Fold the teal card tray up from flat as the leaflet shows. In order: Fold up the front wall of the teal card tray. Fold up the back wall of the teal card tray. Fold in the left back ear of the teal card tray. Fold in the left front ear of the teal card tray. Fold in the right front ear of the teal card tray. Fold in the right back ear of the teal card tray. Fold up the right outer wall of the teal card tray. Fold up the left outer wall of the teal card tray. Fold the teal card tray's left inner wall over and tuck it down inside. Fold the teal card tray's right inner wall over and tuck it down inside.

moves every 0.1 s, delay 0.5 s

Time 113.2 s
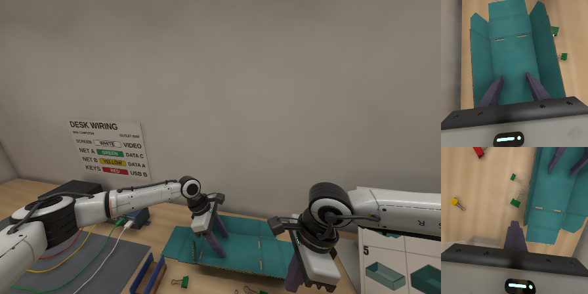C521 R540617305491600502516499599000e606530263 L500633343543590493484500401063e409564306

R504526520
R504512532
R500506538500500500500
R493505539
R483507533
R475509525
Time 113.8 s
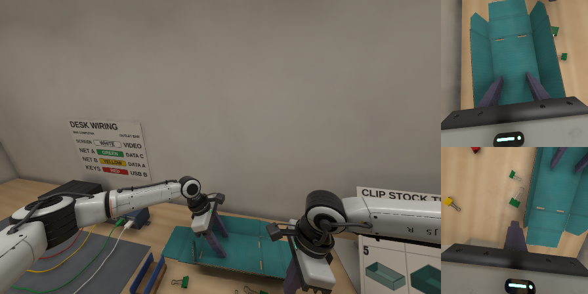C521 R540625306491600502516500599000e604533265 L500633343543590493484500401063e409564306

R472510516
R473508508
R481505504
R492502502
R516498500
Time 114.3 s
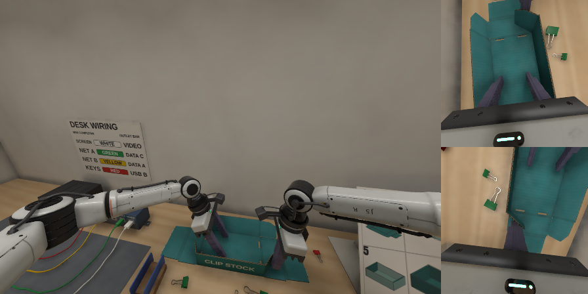C521 R537629324491600501516500599000e594539274 L500633343543590493484500401063e409564306

R536494501
R536487513e517491490
R525480528501500500500
R518477536
R516477539502500499500
